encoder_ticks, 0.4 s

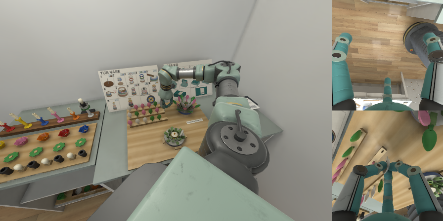R joints 89 76 -100 97 -120 90 19, 437 -495 99, 6 0 -100, -91 42 -5, 3, tips 0 -10 146, 6 6 144, -8 6 145. L joints 115 44 -100 74 -120 127 -105, 554 333 340, 0 0 -100, 0 -100 0, 142, tips 0 82 147, 71 -41 147, -71 -41 147. Torso joints 375. Base. Head -51 45. Camera 78 -64 612, 45 -55 -70, -77 -63 0
3062,2918,907,3156,687,3075,2268,3,0,-10,146,6,6,144,-8,6,145,3353,2543,914,2891,680,3499,857,142,0,82,147,71,-41,147,-71,-41,147,375,0,0,2048,1470,2554

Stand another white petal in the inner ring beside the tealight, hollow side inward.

3080,3055,917,3330,731,3070,1767,0,0,3,139,-2,-4,138,4,-5,136,3353,2543,914,2891,680,3498,857,142,0,82,147,71,-41,147,-71,-41,147,375,0,0,2048,1470,2554
